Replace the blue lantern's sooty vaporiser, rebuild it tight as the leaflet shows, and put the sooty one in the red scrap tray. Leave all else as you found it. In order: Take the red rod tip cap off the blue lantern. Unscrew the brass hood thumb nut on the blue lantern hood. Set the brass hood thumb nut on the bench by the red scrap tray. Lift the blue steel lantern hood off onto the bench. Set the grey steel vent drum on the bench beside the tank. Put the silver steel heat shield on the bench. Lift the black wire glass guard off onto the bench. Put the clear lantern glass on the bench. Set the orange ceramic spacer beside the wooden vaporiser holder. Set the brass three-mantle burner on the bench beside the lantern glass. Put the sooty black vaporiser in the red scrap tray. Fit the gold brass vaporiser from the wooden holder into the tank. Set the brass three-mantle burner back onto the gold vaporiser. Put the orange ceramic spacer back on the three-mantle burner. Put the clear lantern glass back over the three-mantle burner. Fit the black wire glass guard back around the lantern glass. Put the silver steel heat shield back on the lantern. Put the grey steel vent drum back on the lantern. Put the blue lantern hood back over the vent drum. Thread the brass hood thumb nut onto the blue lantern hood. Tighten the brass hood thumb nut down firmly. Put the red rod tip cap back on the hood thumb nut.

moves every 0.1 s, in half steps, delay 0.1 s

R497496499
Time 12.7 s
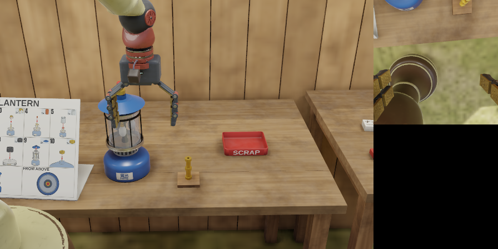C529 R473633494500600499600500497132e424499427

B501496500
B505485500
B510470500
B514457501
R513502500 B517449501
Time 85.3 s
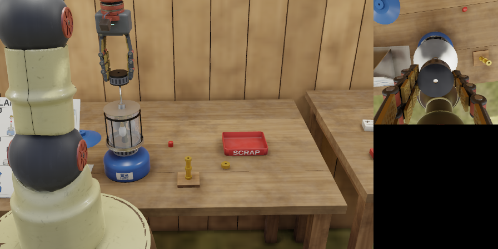C529 R450620551500600500600500493054e444503457

hold
hold
R512488481
R524484464
R541494441
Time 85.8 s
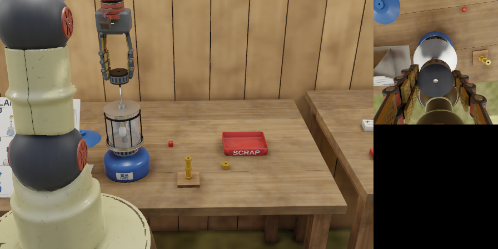C529 R450619550501600499600499493054e444503456

R554512424
R559534420
R555552426
R546572437
R539582448
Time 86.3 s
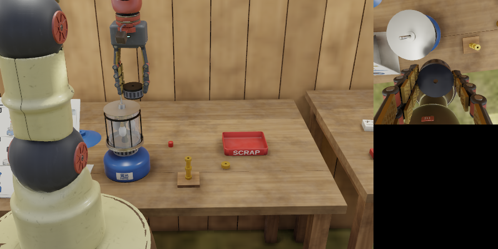C529 R463625532500600500600500493054e448500445

R532590457
R525596462
R519600468
R515600476
R513602483e525542565
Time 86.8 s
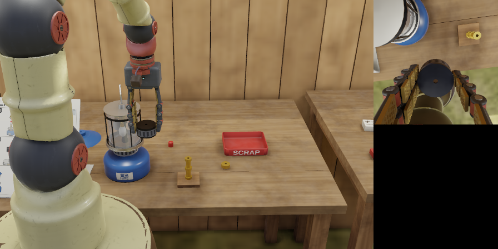C529 R471651521500600499600500493054e453505452

R510604486e524548570
R507606489e525554572
R503604490e523560572
R502598493
R501590497
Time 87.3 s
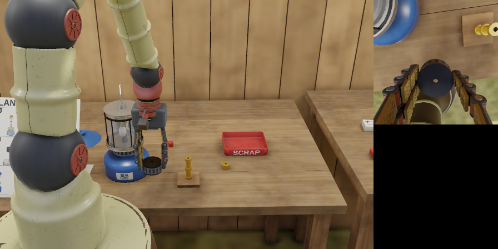C529 R474679518500600499600500493054e459518469

R499574498
R500554500
R497532499
R498516501502500499517
R500506500
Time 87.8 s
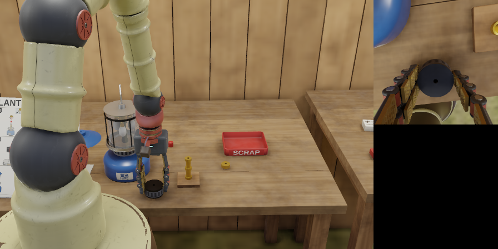C529 R474698517500600499600500493054e463531480

hold
hold
hold
hold
hold
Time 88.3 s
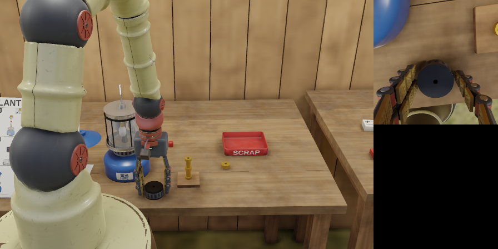C529 R474699518500600500600500493068e463532481

hold
hold
hold
R499474498
R499448498
R499418498
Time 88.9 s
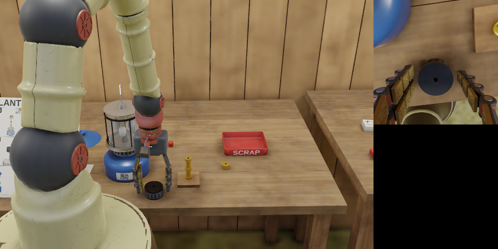C529 R474696518500600500600500493071e463530480

R497400499500500500466
R497388503
R495386504
R493386509
R489388512
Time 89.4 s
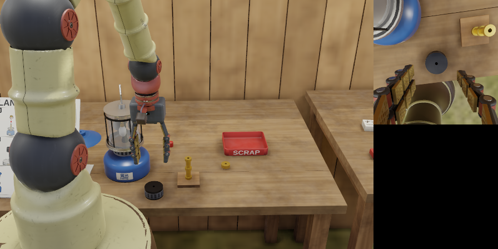C529 R473669518501600501600499493068e457514464

R487388517
R484390520
R480392528
R475396536
R466402548
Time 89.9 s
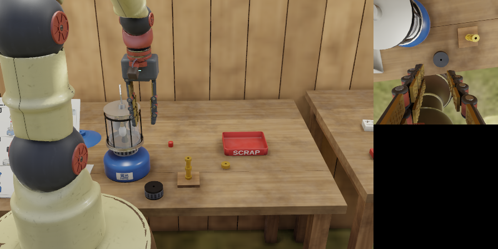C529 R469640524501600501600499493037e451502448

R458412557
R452428568
R445444574
R445464574
R452482568
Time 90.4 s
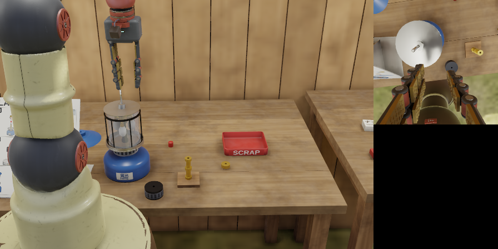C529 R456621542501600500600499493037e446500449

R467502545
R481510526
R494508506
R500498500
hold
